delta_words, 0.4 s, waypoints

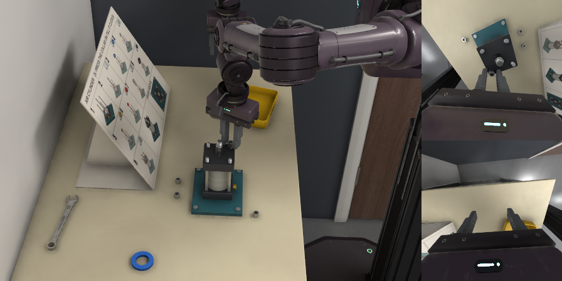R 62 1049 1631, 0 100 0, 100 0 -4, 69. L 64 998 1171, 0 100 0, -87 0 50, 20. Base. Camera 1995, 1 65 76, 100 -2 0

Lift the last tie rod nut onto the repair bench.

R right 0 L right 0 cw 53 close 1 B500500500
